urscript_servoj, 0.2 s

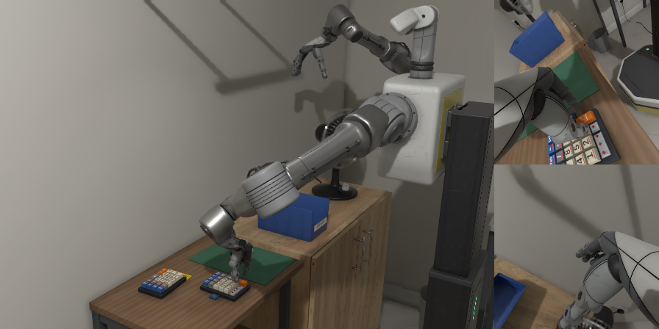R joints 76 77 -35 135 83 -101 76, 535 -255 1382, 0 0 -100, 100 -6 0, 104, tips 9 -10 133, 25 112 135, 7 113 135, -11 113 131. L joints 24 74 -58 111 100 -43 -67, 434 351 851, 0 1 -100, -3 100 1, 13, tips 15 -30 134, 17 -69 135, 7 -47 73, -10 -45 65. Torso joints 860. Base. Camera -365 1536 1647, 52 -80 -30, -83 -55 1
servoj([1.3231, 1.3378, -0.6058, 2.3490, 1.4503, -1.7670, 1.3190]) # right
rq_move(0) # right
set_thumb([0.009, -0.010, 0.133]) # right
set_index([0.025, 0.112, 0.135]) # right
set_middle([0.007, 0.113, 0.135]) # right
set_ring([-0.011, 0.113, 0.131]) # right
servoj([0.4246, 1.2991, -1.0094, 1.9384, 1.7526, -0.7430, -1.1640]) # left
rq_move(224) # left
set_thumb([0.015, -0.030, 0.134]) # left
set_index([0.017, -0.069, 0.135]) # left
set_middle([0.007, -0.047, 0.073]) # left
set_ring([-0.010, -0.045, 0.065]) # left
set_torso([0.860])
set_base([0.000, 0.000, 0.0000])

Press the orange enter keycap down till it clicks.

servoj([0.4489, 1.3179, -1.0459, 1.9658, 1.6367, -0.7577, -1.0589]) # left
rq_move(227) # left
set_thumb([0.015, -0.031, 0.134]) # left
set_index([0.016, -0.070, 0.135]) # left
set_middle([0.007, -0.047, 0.079]) # left
set_ring([-0.010, -0.044, 0.070]) # left
